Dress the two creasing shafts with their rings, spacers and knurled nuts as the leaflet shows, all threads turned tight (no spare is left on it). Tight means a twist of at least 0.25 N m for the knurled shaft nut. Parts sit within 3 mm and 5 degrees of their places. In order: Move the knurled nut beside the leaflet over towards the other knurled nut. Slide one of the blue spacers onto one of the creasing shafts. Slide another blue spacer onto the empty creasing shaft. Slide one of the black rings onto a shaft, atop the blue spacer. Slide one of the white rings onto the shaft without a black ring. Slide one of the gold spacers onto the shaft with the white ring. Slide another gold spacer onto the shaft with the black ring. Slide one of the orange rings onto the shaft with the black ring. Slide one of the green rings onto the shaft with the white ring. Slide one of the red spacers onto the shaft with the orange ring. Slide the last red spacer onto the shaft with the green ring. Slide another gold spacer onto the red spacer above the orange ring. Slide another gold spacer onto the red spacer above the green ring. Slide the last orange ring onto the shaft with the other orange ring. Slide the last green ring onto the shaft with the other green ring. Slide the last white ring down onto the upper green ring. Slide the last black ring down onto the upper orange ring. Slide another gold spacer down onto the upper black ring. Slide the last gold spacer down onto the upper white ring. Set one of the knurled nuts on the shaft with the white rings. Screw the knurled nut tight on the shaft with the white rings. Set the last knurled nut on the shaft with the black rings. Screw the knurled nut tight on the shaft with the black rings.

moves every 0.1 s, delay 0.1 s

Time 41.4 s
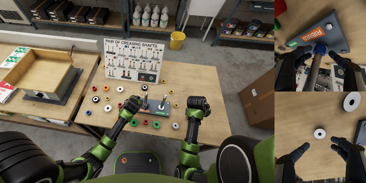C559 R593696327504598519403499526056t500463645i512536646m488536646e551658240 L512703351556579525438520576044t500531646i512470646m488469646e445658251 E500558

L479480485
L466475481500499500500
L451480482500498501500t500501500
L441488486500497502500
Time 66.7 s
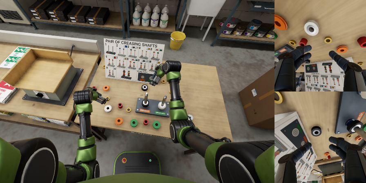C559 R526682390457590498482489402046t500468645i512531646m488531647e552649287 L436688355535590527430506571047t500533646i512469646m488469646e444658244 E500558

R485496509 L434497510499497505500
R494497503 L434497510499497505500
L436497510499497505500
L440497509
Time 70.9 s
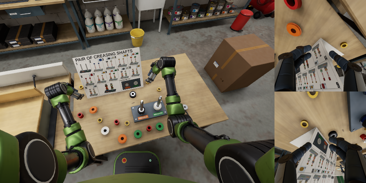C559 R521680393457590497483489402046t500468645i512531646m488531647e550646293 L396686362525593527426500567047t500533646i512469646m488469646e436657262 E500558

hold
hold
R500504503 L495501503
R501509507 L488504509500501499500
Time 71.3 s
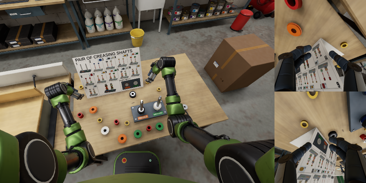C559 R521681394457590497483489402046t500468645i512531646m488531647e550646293 L396686362525593527426500567047t500533646i512469646m488469646e436657262 E500558

R501520516 L478509520499501497500
R502529524 L470513532499502496500
R502535530 L467517544498502495500
R502536530 L470519551498502495500
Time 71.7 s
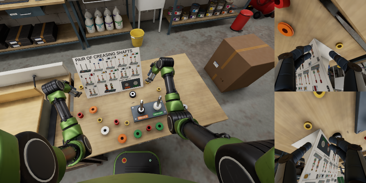C559 R521688400457590497483489402046t500468645i512531646m488531647e549644297 L388690370529592526427504568047t500533646i512469646m488469646e431655270 E500558

R501529524 L478519554499502495500
R501520516 L486517553499502496500
R501510508 L494512542500501497500
L499507530
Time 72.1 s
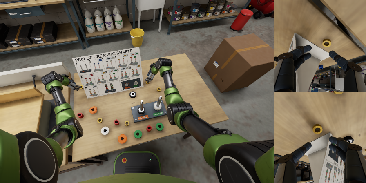C559 R521698407457590497483488402046t500468645i512531646m488531647e550638305 L381697388536591523430510570047t500533646i512469646m488469646e420646286 E500558

L501503515500500499500
hold
L501499501
hold
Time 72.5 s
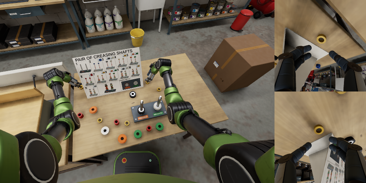C559 R521698408457590497483489402046t500468645i512531646m488531647e549637306 L381698394537590522430512570047t500533646i512469646m488469646e416641294 E500558

hold
R502506498 L501502499500501501500
R502514497t500504500i500496500m500496500 L502506499501503501500t500496500i500504500m500504500
R502525496i500497500m500497500 L503515499501506501500t500496499i500503500m500503500
R502532497t500503500m500497500 L504522499501508501500t500497500
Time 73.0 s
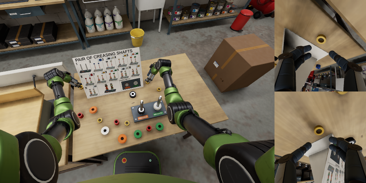C559 R521700408457590497483489402045t500468645i512531646m488531647e549637306 L381699394537590522431511571045t500532646i512469646m488469646e416641295 E500558

R502529498t500504499i500496499m500496499 L503526499t500495499i500503500m500503500
R501521498t500509498i500493499m500492499 L502525499t500490498i500507499m500507499
R501511499t500507500i500493500m500493500 L501520498500501500500t500501500i500501500m500501500
R501506498t500503501i500497501m500496501 L501513498t500499501i500503500m500503500
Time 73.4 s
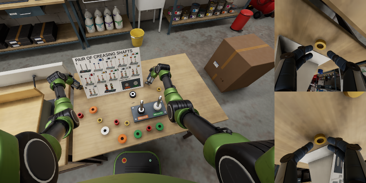C559 R522710407457590497483489402034t500474644i512526646m488525646e549636308 L382708395538590520436510576034t500525645i512474646m488474646e415639296 E500558

Rt500497502i500502501m500496501 L501507498t500498502i500504501m500504501
Rt500501500i500498499m500499499 L501503499
Rt500507498i500493498m500495498 Lt500495500i500505500m500505500
Rt500513496i500488497m500491497 Lt500496499i500502499m500502499
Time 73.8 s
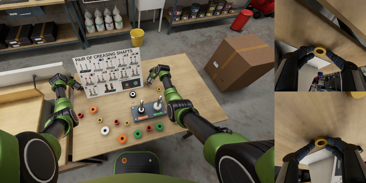C559 R522711408457590498483489402027t500478645i512524647m488520647e549636309 L382711395538590520436510576029t500524646i512477647m488478647e415638298 E500558

Rt500514495i500488497m500490497 Lt500491497i500507498m500506498
Rt500513495i500485496m500492497 Lt500485494i500512496m500509496
Lt500485494i500514496m500510497
R500499498 Lt500486495i500515496m500508498
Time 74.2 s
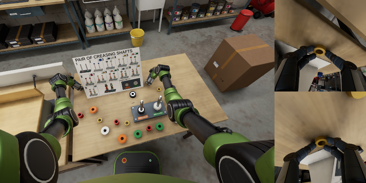C559 R522711408457590498483489402021t500481644i512524646m488516645e549635309 L382711395538590520436510576022t500520645i512477646m488484645e415638298 E500558

R500494498i500484496 Li500515496m500509497
R501486497 L501500498
R502471494 L501494498
R503458487 L501485498
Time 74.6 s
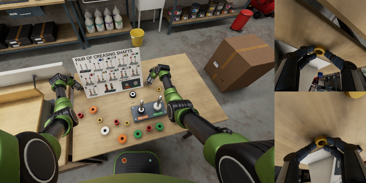C559 R521710407457590497483489402019t500482643i512524647m488513644e549636308 L382711395538591519436510576021t500519644i512478646m488484646e414638298 E500558

R506450476500501500500t500511497i500482495m500497500 L502467496t500490497i500513496m500507497
R508449466 L502451492t500492498i500512497m500506498
R510450460500502501500 L502440486500502500500
R510451458t500512496i500481494m500497499 L502436481t500490497i500513496m500507497
